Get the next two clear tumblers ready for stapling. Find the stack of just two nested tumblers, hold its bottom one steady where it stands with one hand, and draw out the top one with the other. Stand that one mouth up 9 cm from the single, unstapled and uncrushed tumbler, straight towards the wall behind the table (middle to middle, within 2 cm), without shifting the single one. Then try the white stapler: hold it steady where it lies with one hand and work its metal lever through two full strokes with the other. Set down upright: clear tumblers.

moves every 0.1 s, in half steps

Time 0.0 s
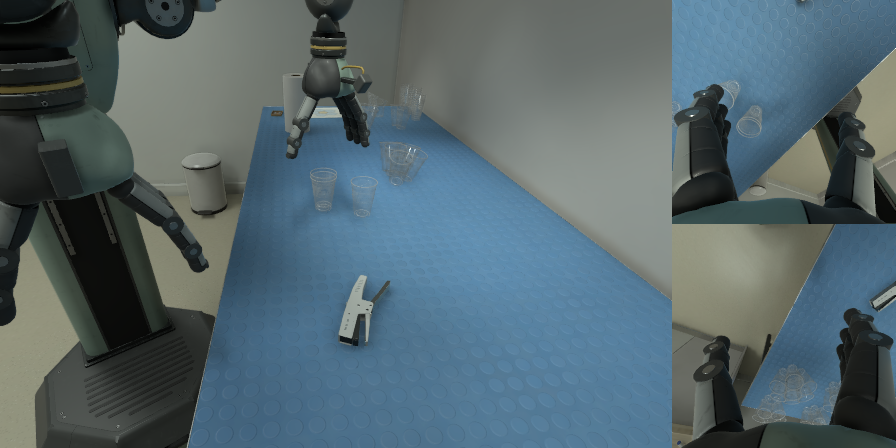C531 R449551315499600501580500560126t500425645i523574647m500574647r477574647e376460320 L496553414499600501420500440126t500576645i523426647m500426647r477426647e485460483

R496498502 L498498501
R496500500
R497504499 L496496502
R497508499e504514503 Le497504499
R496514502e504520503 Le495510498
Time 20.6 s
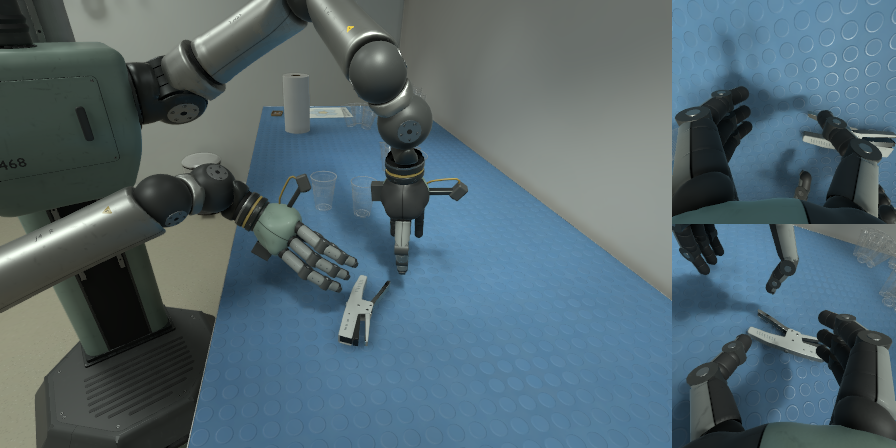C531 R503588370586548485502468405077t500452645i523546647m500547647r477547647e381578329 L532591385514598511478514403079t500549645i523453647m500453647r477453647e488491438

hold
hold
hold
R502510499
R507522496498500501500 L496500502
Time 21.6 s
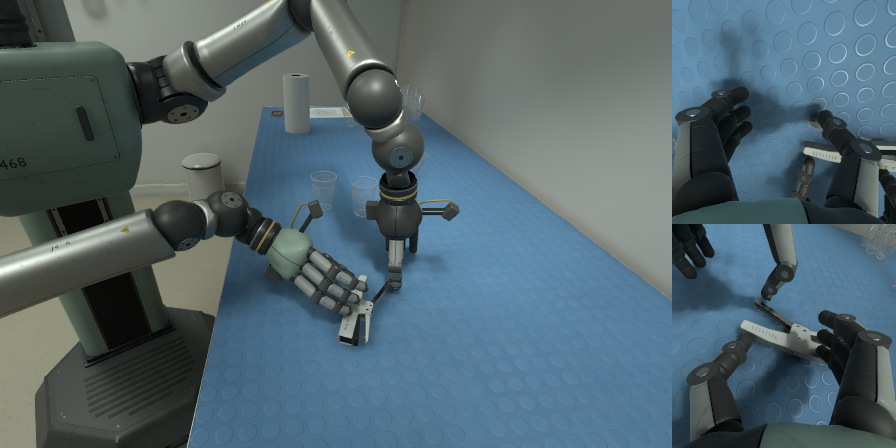C531 R507599368586549485502467406077t500452645i523546647m500547647r477547647e382577329 L530601385513598511477514404079t500549645i523453647m500453647r477453647e491495438

R504514498e505494502 L487524502
R500506500 L492510502
L496502500500502500500
Rr500498500 L498502501500502500500
R499504498501500502500
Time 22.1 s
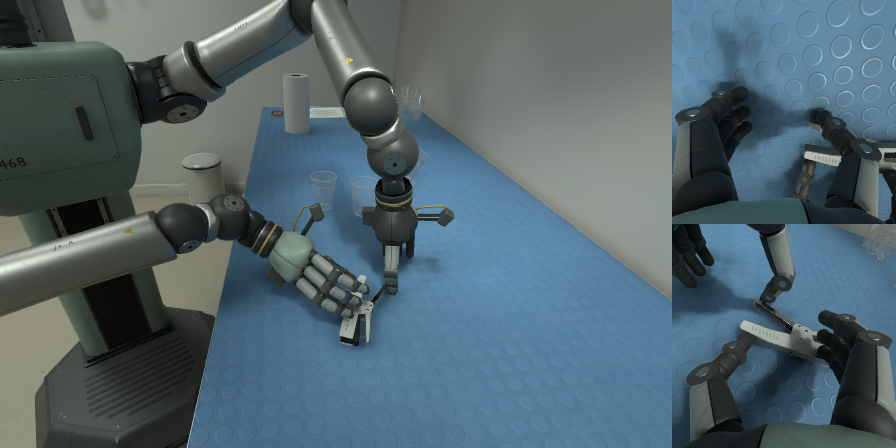C531 R508600368586548485502467406077t500452645i523546647m500547647r477549646e382576329 L530603385514599510477513404078t500549645i523453647m500453647r477453647e491497438

Rr500497501
Rt500499500
Rr500496501 L496500502
L489498505
R502506499r500496500 L482496509
Rr500495500 L479496511
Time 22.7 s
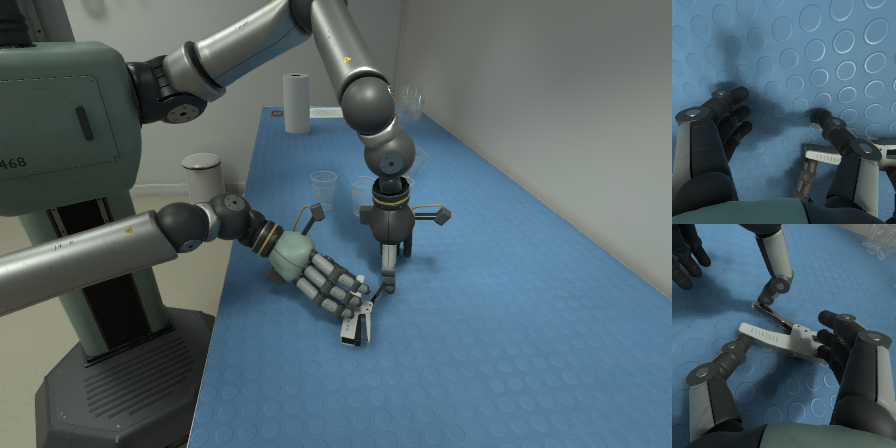C531 R508600368586549485502467406077t500451645i523546647m500547647r477549647e382576329 L528603386514599510477513404078t500549645i523453647m500453647r477453647e491496440

R504506498 L479496511
R505506497r500494500 L479496511
R508506498 L476498510
R514506497 L473498509
R520506495 L468498507
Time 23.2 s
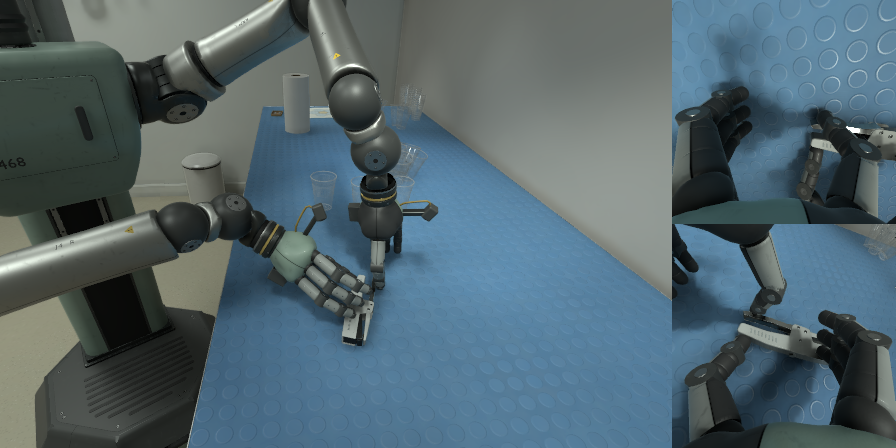C531 R509600368586549486504467406079t500450644i523546647m500547647r477548646e383576330 L524602388515598511479514403078t500549645i523453647m500453647r477453647e491495443

R526506494t500501501r500495501 L462498508
R529506492t500503502r500495501 L457500508e502504513
R528508493 L459502507
R529508490t500506502 L459504507
Rt500508503
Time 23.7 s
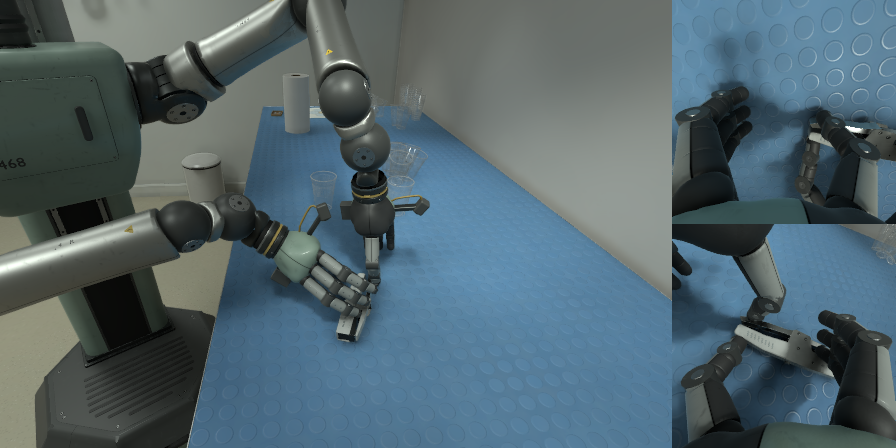C531 R510600368586551490509467406083t500446644i523546647m500547647r477546646e383576330 L521601389517598510484513402077t500548645i523453647m500453647r477453647e491495445

Rt500509503
Rt500511503r500497501
Rt500512503 Lt500502500
Rt500513503
Rt500514503r500497501 Lt500501499
Rt500515503r500497501 L464506505t500501499
R527508491t500516503r500497501
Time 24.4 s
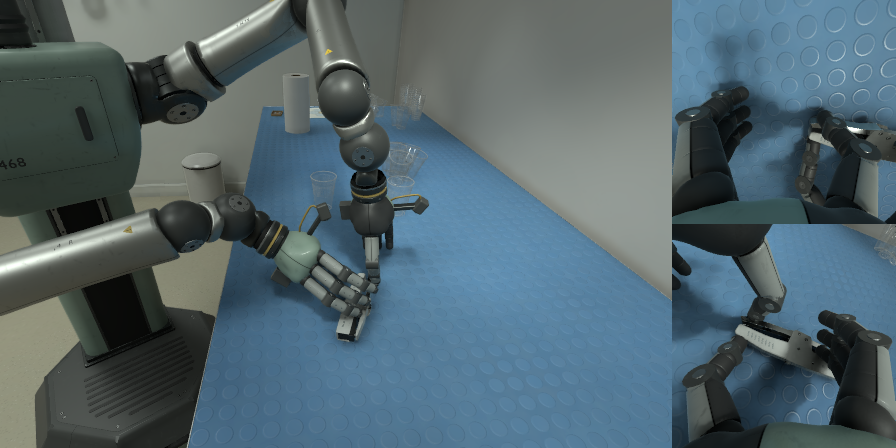C531 R510600368585551491510467406082t500447644i523546647m500547647r477547647e383576330 L521601389517598510486513402078t500549645i523453647m500453647r477453647e491495445

R527508491t500517503 L466506504
R519510493t500517503 L478506500
R508510494t500518502 L494508496
R500508496r500496500 L505506493
R494508496t500508500i500499500m500499500r500499500e503496501 L517504489
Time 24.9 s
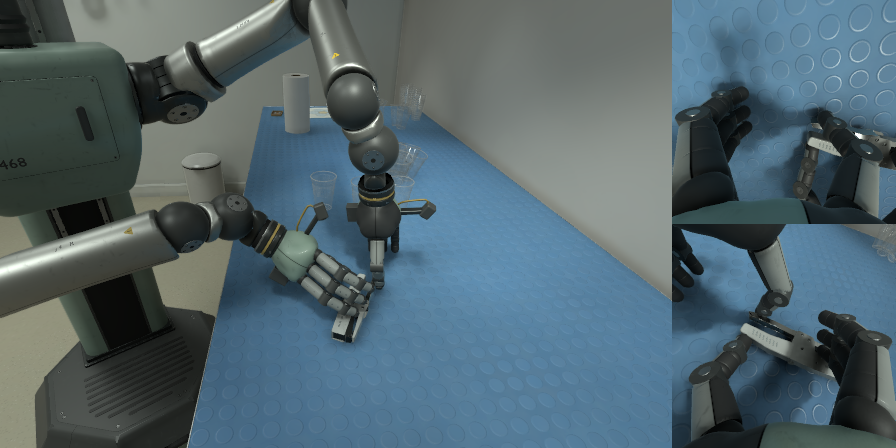C531 R509600369586550489507468405076t500452646i523546647m500547647r477549647e383577330 L524603388514598511481513403079t500550644i523453647m500453647r477453647e491496443

R495508494i500497500m500497500r500498499e502494499 L518502486
R495506494t500506499r500496500e502494499 L521500485
Rt500505499 L522500482
R496506496t500504499r500496500 L520500486t500499501
Rt500503500i500501500m500501500r500497500 L511500490t500498501
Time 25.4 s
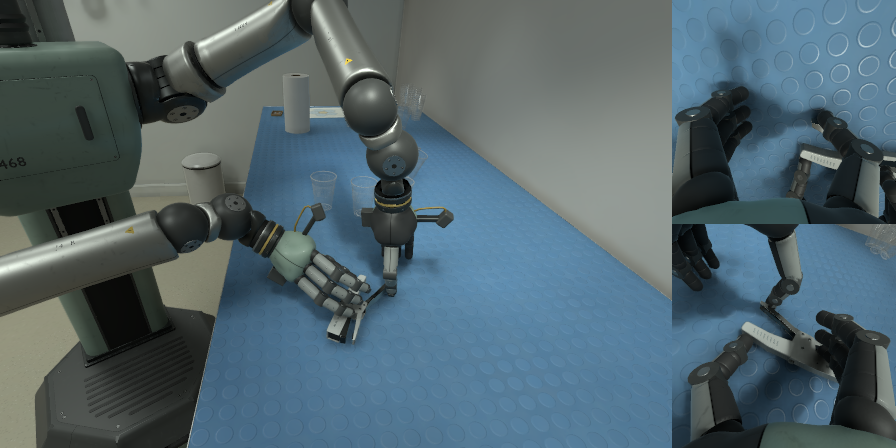C531 R508600369586549486503468405072t500454645i523544647m500544647r477549647e382577329 L529603384513599511477513404079t500549645i523453647m500453647r477453647e491497437

Rt500502500i500499500m500500499 L504500498
R498504496m500499500r500497500 L492500506
R500504496t500501500m500499500 L482500514
L477498516
R502504495t500501500 L476498514
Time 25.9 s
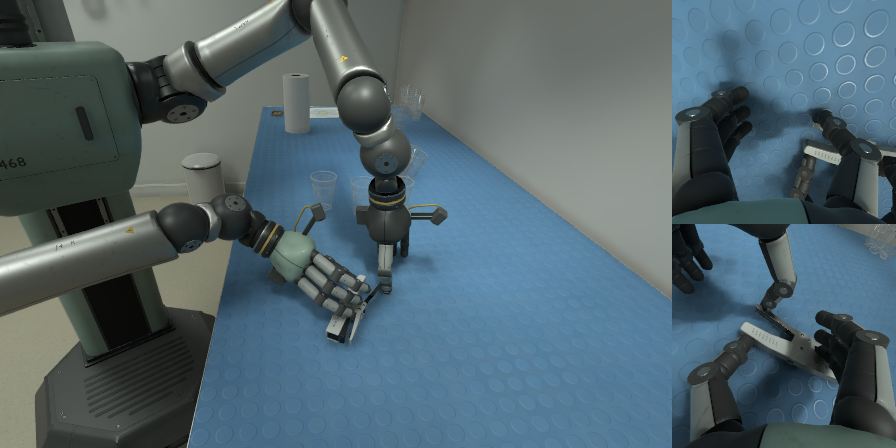C531 R508600369586549486503468405072t500453645i523543647m500544647r477548647e382577329 L526603386514598510477513404079t500549645i523453647m500453647r477453647e491496440

R504504496r500498500 L477498512
R506504495t500501500m500501500 L477498512
R512504494t500501500 L472498512
R521504492 L468498512t500498500
R524504490 L463498512
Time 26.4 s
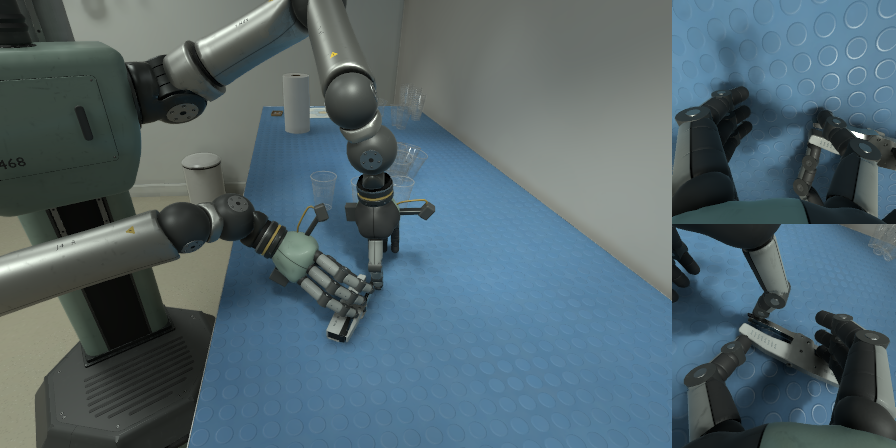C531 R510600369586550488506467406075t500451644i523543647m500544647r477548646e383576330 L522602388515598510480513403079t500549645i523453647m500453647r477453647e491495443

R528504488 L459500512
R528504488 L461500511
R528504488 L460504509
Lt500498499
L462504506
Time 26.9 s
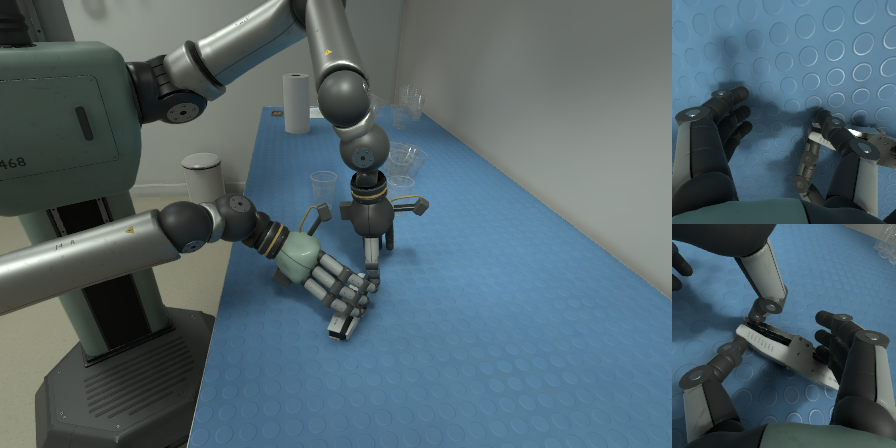C531 R510600368586551491509467406078t500448642i523543647m500544647r477546646e383576330 L521602389517598511485513402078t500548645i523453647m500453647r477453647e491495445

hold
L465504506
hold
hold
R520506490502508495500 L480504501
R513506491502500495500 L494504496
